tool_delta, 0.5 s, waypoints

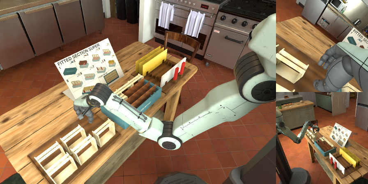R -241 710 556, -1 100 1, -76 -2 65, 44, tips 19 25 148, 31 87 150, 8 88 150, -13 48 79. Base. Camera 871, 2 69 72, 100 -2 0

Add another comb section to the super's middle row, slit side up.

R587501509499500499501t500500500i500500500m500500500r500500499 B500500500
